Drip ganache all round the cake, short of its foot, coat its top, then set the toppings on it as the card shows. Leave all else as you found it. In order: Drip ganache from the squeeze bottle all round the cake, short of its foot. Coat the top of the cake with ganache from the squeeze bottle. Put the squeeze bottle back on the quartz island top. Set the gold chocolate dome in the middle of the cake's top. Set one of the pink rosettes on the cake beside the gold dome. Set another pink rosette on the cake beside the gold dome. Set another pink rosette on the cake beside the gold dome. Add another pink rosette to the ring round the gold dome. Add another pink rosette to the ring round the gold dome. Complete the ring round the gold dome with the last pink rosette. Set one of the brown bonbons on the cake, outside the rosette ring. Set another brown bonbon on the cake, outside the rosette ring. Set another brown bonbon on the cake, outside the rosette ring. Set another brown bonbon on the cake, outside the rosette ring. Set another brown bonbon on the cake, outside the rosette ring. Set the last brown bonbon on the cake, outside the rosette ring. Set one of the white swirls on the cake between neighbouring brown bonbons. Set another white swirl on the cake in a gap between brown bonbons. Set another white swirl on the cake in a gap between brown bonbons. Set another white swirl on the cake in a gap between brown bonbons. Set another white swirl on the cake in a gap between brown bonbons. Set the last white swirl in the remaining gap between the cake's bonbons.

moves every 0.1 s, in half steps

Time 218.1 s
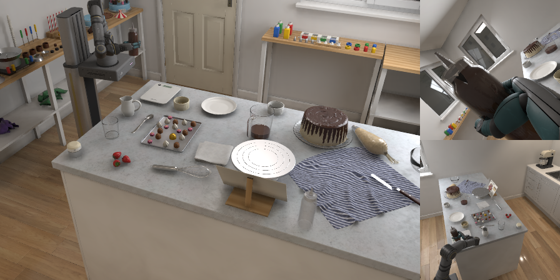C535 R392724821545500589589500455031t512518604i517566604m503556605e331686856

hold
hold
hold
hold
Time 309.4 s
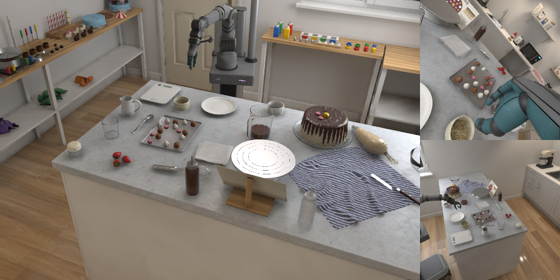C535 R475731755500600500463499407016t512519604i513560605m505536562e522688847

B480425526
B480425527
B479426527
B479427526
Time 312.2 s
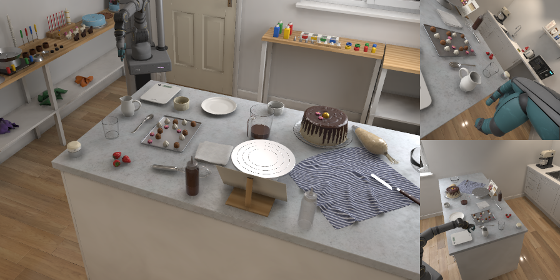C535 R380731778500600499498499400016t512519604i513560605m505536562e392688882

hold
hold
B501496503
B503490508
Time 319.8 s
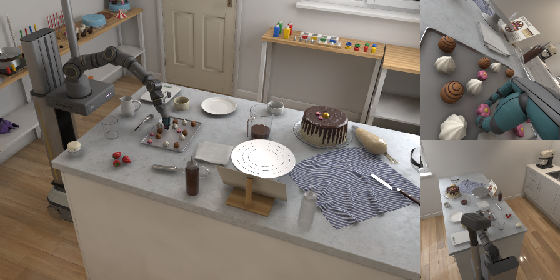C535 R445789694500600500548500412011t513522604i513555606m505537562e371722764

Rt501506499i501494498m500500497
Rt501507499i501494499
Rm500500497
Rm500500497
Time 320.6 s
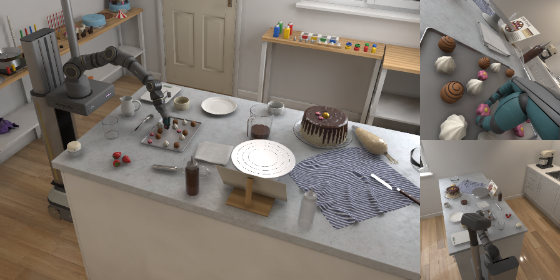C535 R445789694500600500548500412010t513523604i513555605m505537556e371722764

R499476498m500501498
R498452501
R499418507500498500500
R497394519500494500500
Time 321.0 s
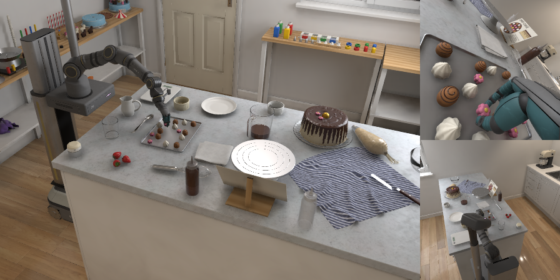C535 R445783694500600500548500412011t513523604i513555605m505538554e370720764

R496382539500486500500e472436530
R492382561500476500500e461424541
R488392582500468500500
R487402598500462500500
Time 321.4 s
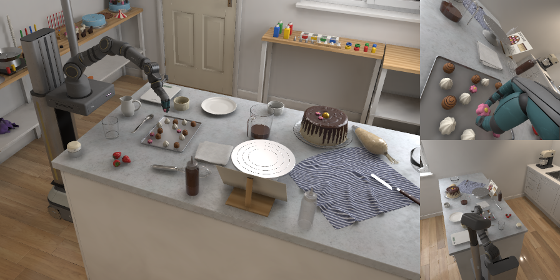C535 R444765702500600500557500418011t513523604i513555605m505538554e365709770

R483412610500456500500
R483422619502452499500
R483430624503448501500
R484438627501446502500
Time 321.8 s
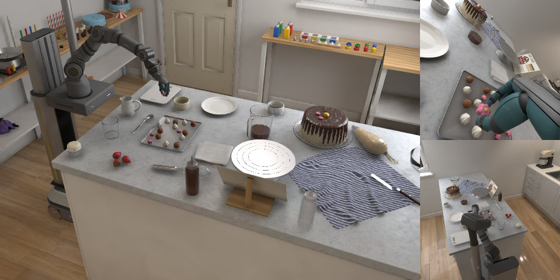C535 R442752720501600500575499434011t513523604i513555605m505538554e354696776

R483442628501444502500
R483446630500442500500
R482450633500442500500
R483454634501442502500
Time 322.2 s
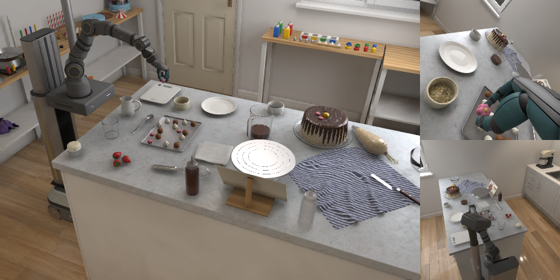C535 R439743741501600499592499460011t513523604i513555605m505538554e342688779

R483458634501444502500
R483460634501446502500
R482462637503450501500
R482464637502452499500
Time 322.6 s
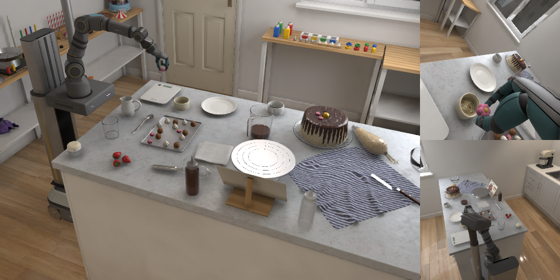C535 R437737762500600499599500488011t513523604i513555605m505538554e334684779

R483468634502458499500
R484472627500462500500
R487476609501472502500
R488482586501478502500
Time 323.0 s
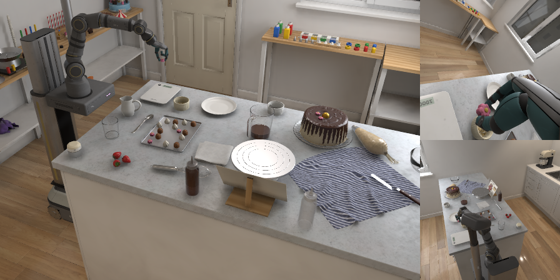C535 R434733782500600499600500509011t513523604i513555605m505538554e330683780

R491488554
hold
R498498510502498499500
hold
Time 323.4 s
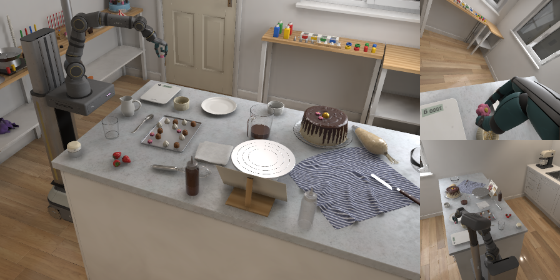C535 R433731789500600500599500515011t513523604i513555605m505538554e330683781

hold
hold
hold
B499503497
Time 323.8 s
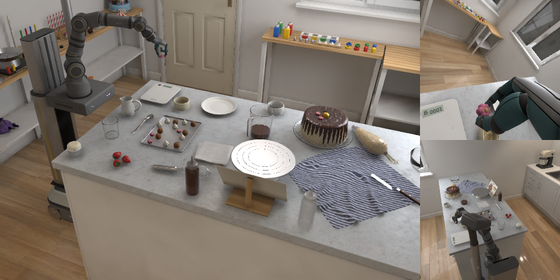C535 R433731790500600500599500515011t513523604i513555605m505538554e329683781

B497509493
B495516487
B492522482
B490528477
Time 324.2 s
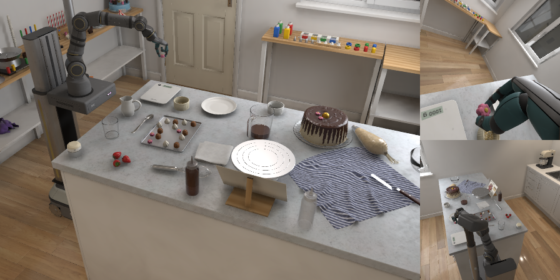C535 R434731791500600500599500511011t513523604i513555605m505538554e330683786

B489534472
B487540467
B485545462
B484550458
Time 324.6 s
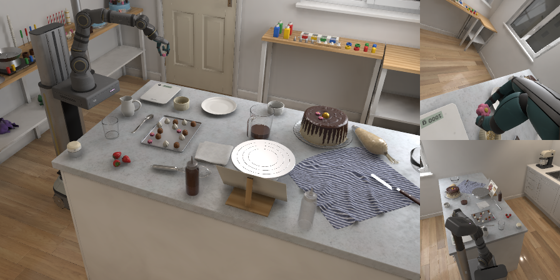C535 R436731795500600500600500502011t513523604i513555605m505538554e332683800

B483555454
B482559451
B481563448
Rt501507498 B480566446
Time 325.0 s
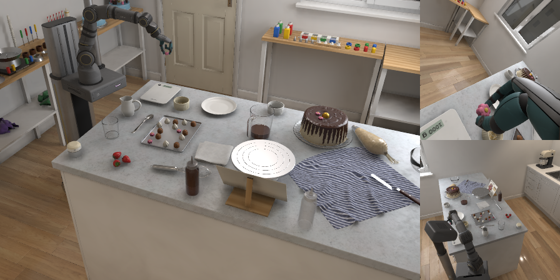C535 R440731801500600500599500488011t513523604i513555605m505538554e337683821

B479568444
B479569443
B479571442
B479572441
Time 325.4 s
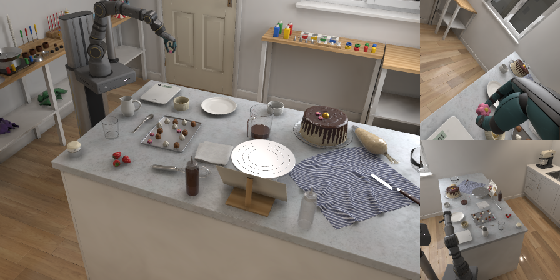C535 R445731807500600500596500471010t513523604i513555606m505538554e348683844

B479572441
B479571441
B479569442
B479567444
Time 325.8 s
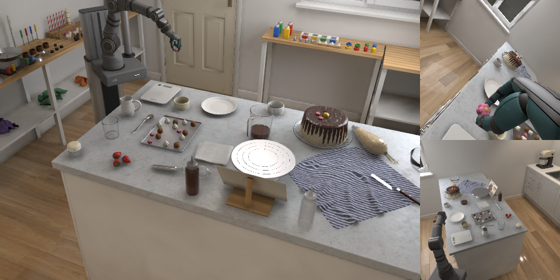C535 R452731812500600500589500455010t513523604i513555606m505538554e362683865

B480565446
B481562449
B482558452
B483554455
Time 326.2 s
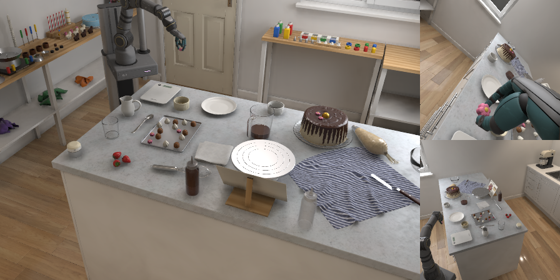C535 R459731816500600500581500442010t513523604i513555606m505538554e378683882

B485550459
B486545463
B487539467
B489533472
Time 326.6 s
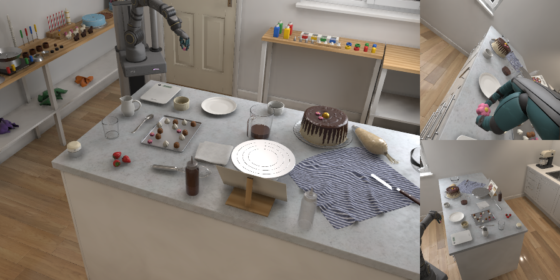C535 R464731818500600500574500433010t513523604i513555606m505538554e391683892

B491527477
B493521483
B495515488
B497508493
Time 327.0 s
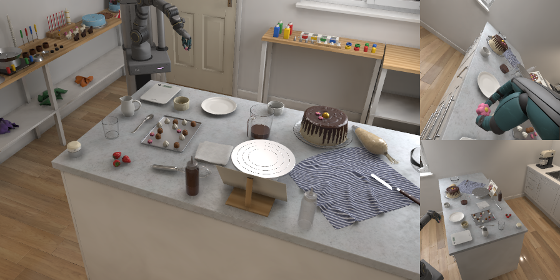C535 R466731819500600500570500429010t513523604i513555606m505538554e398683897

hold
hold
hold
hold
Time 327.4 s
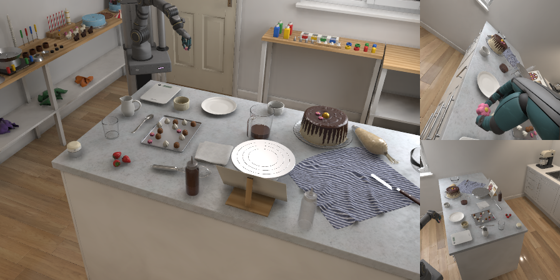C535 R466731818500600500570500429010t513523604i513555606m505538554e398683897

hold
B501502499
B502506498
R499500498 B503510497
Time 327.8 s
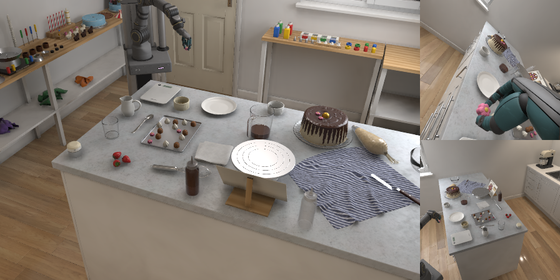C535 R467731818500600500570500429010t513523604i513555606m505538554e399683897

B504515495
B506519493
B507524492
B509528491
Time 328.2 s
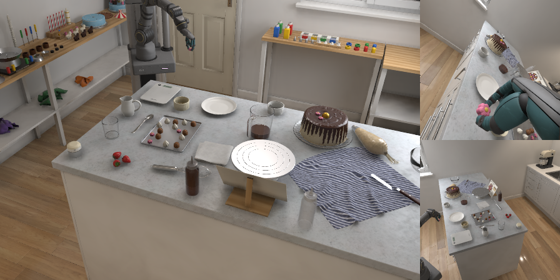C535 R473731816500600500569500427010t513523604i513555606m505538554e407683896

B510532489
B511535487
B512539486
B514543485
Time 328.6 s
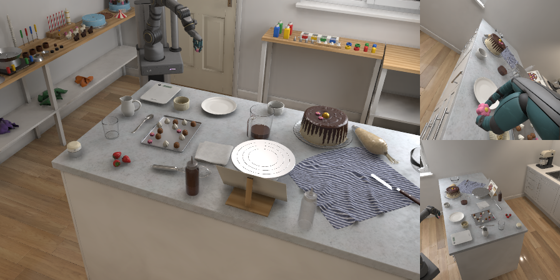C535 R484731811500600500566500425010t513523604i513555606m505538554e421683894

B515547484
B516551482
B517554481
B519556480
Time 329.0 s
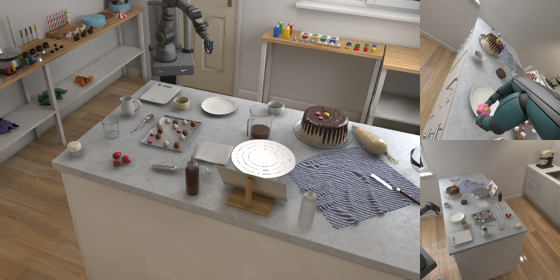C535 R501731804500600500562500422010t513523604i513555606m505538554e442683890

B520559480
B520562479
B520564478
B521566477
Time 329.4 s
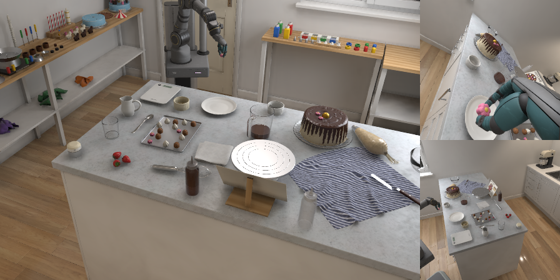C535 R520731794500600500557500418010t513523604i513555606m505538554e467683883

B522568476
B523569475
B524570475
B524572475
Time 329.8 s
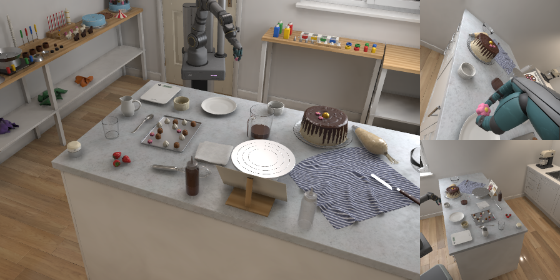C535 R541731781500600500551500414010t513523604i513555606m505538554e494683874

B524573475
B524573475
B524573474
B524573474
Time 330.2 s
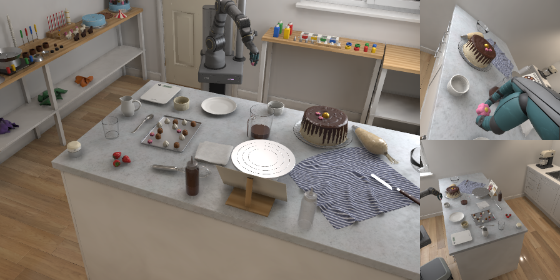C535 R562731765500600500544500410010t513523604i513555606m505538554e523683862

B524573475
B524573475
B523572475
B523570475
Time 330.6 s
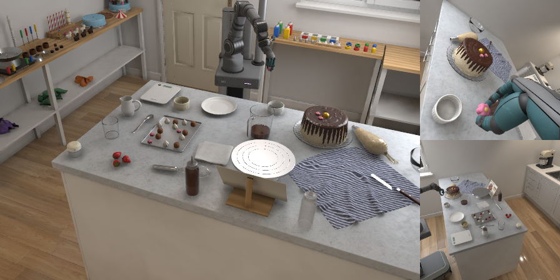C535 R583731749500600500537500407010t513523604i513555606m505538554e550683848

B523569476
B522568476
B521566477
B521563478
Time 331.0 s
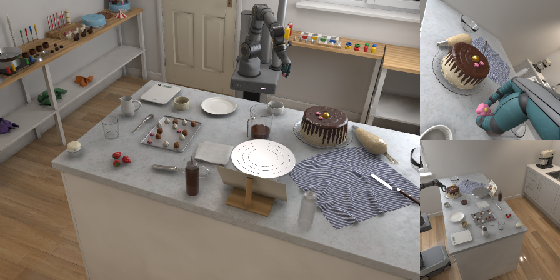C535 R600731732500600500531500405010t513523604i513555606m505538554e574683833

B520561479
B519558480
B518556481
B517553481
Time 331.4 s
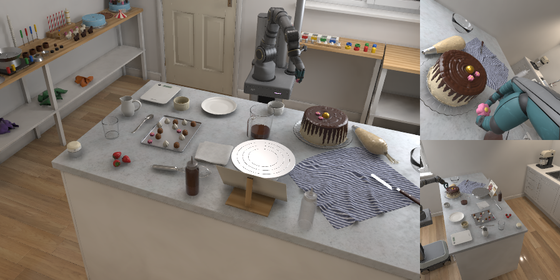C535 R614731716500600500525500403010t513523604i513555606m505538554e595683818

B516549482
B515546484
B513542486
B512539487
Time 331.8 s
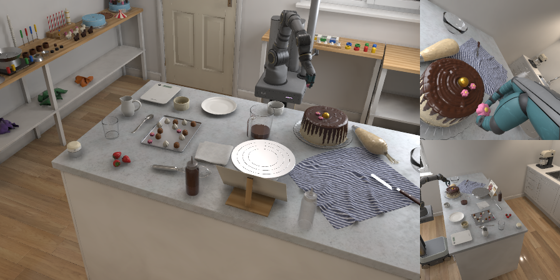C535 R624731703500600500520500402010t513523604i513555606m505538554e610683806

B511535488
B510531489
B508526490
B507522492
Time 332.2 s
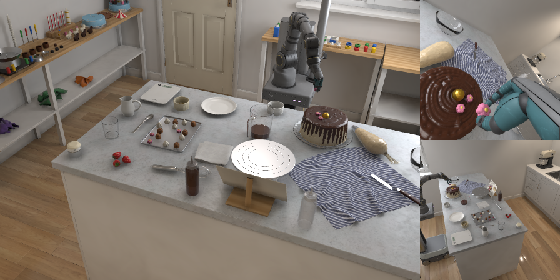C535 R631731694500600500517500401010t513523604i513555606m505538554e620683798

R496498502 B506518494
B504514496
B503509497
B501505498
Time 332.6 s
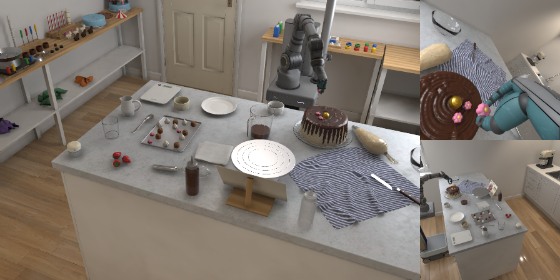C535 R634731689500600500515500401010t513523604i513555606m505538554e625683794

Rt500506499i501493498
hold
hold
hold
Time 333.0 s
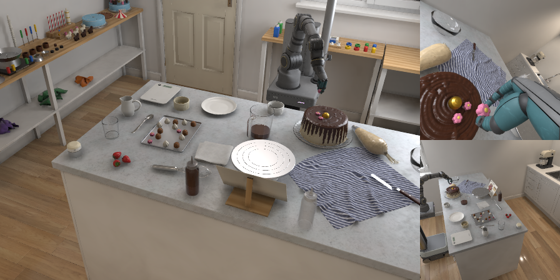C535 R634731689500600500515500401011t513523604i513554605m505538554e625683793

R507506486500510500500
R516512473500522500500
R525520458500538500500
R531524451500550500500
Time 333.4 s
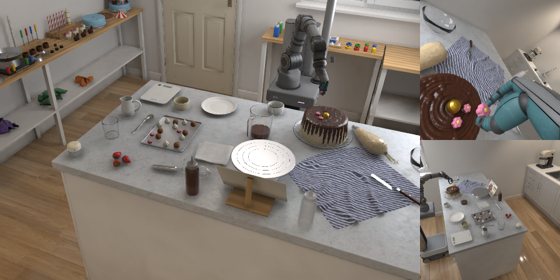C535 R636733686500600500506500400011t513523604i513554605m505538554e627684790

R532528449500560500500
R533532450498566501500
R530536454498568501500
R529542457498570501500
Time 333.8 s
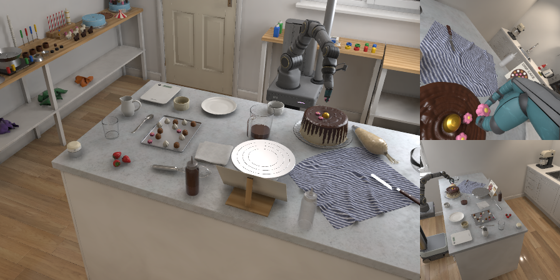C535 R641738679500600501473501404011t513523604i513554605m505538554e636689782

R525554458498570501500
R524568461498566501500
R518584472498550501500
R510594483498530501500
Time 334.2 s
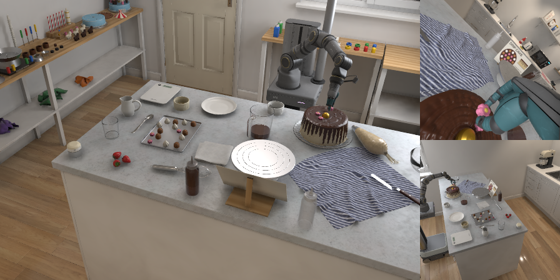C535 R646748672500600500441500419011t513523604i513554605m505538554e646699773

R503586492
R499568498499506498500
R500542500
R498520501
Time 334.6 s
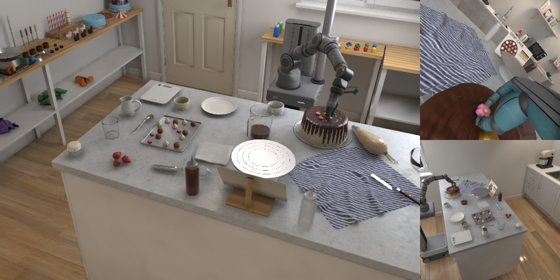C535 R646759671500600500436500423011t513523604i513554605m505538554e648703771

hold
hold
hold
hold
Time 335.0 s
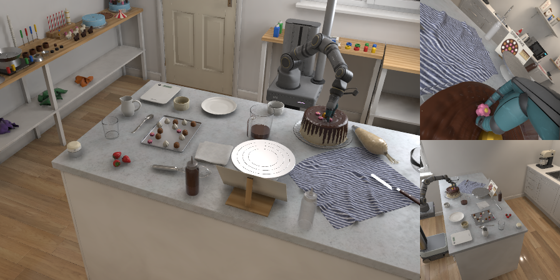C535 R646760671500600500436500423011t513523604i513554605m505538554e649703770

Ri500495499
hold
hold
hold
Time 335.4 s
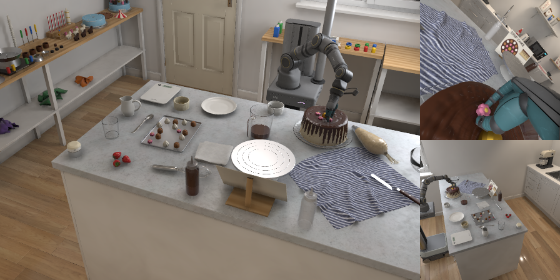C535 R646760671500600500436500423011t513523604i513555605m505538554e649703771

Rt500503499i500497499
R497500499t500499500i500499500
Ri500501500
Rt500498500i500502500
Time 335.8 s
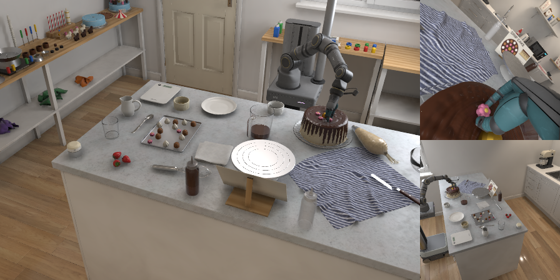C535 R646760671500600500436500423012t513522604i512556606m505538554e649703770

R498486501t500498500i500502500
R496470502t500497500i500503500
R489446505i500503500m500500502
R475428509m500499504
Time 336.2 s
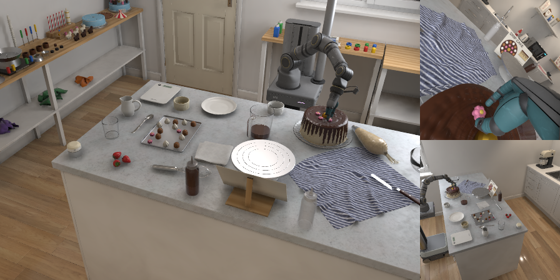C535 R646757671500600500436500423016t513519604i512559606m505538554e648702771

R445424518m500500505
R412428528m500500505
R385442538m500500502
R373452544m500500502
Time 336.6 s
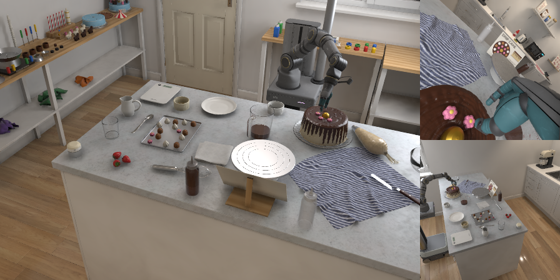C535 R635746675500600500436500423017t513519604i512560606m505537559e642696775

R369462545m500500502
R367466546
R364472548
R364474548m500500501
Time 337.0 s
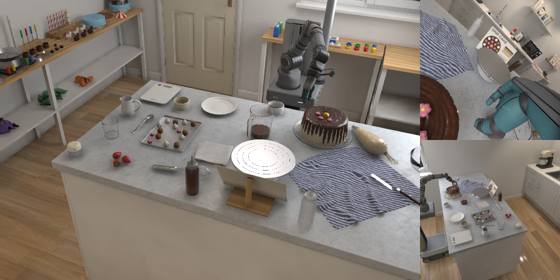C535 R615740682500600500436500423017t513519604i513560606m505537561e634689782

R364476548
R363478546
R363480546m500500501
R363482546
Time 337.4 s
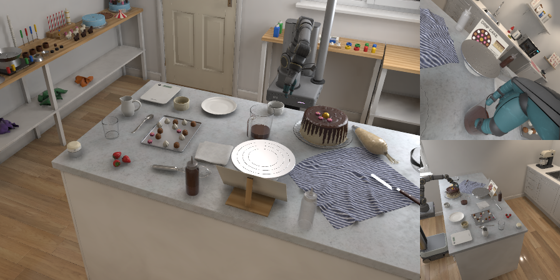C535 R594737689500600500436500423017t513519604i513560606m505537562e626685787

R363482546
R363484546501498502500
R364484548e473500499
R364486548
